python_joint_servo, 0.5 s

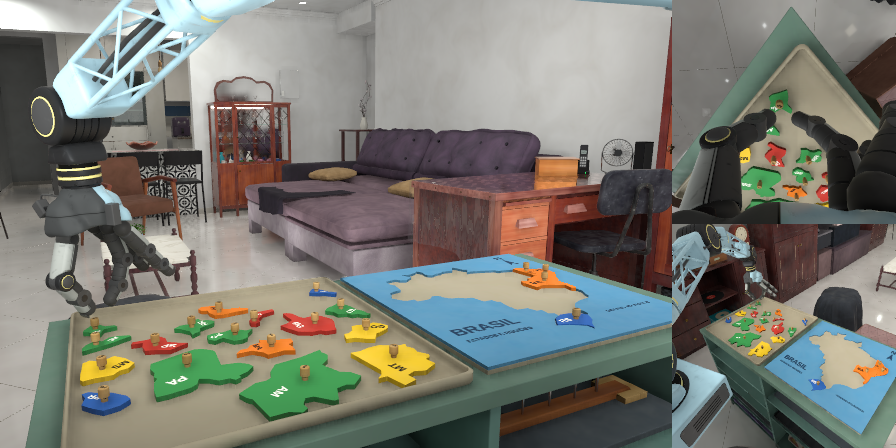R joints -25 73 -13 44 10 64 84, 931 298 64, 2 -5 -100, 38 -92 6, 20, tips 0 -23 176, 30 124 157, 0 20 178, -30 122 159. Torso joints 541. Base. Camera 102 550 326, 73 -66 -19, -67 -74 -1
arm.servo_j([-0.428, 1.275, -0.228, 0.770, 0.181, 1.114, 1.464])
arm.gripper.move(0.020)
arm.move_thumb(0.000, -0.023, 0.176)
arm.move_index(0.030, 0.124, 0.157)
arm.move_middle(0.000, 0.020, 0.178)
arm.move_ring(-0.030, 0.122, 0.159)
torso.move(0.541)
base.move(0.000, 0.000, 0.000)

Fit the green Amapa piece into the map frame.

arm.servo_j([-0.432, 1.298, -0.234, 0.727, 0.188, 1.130, 1.509])
arm.move_thumb(0.000, -0.022, 0.175)
arm.move_index(0.030, 0.124, 0.158)
arm.move_middle(0.000, 0.021, 0.178)
arm.move_ring(-0.030, 0.126, 0.156)
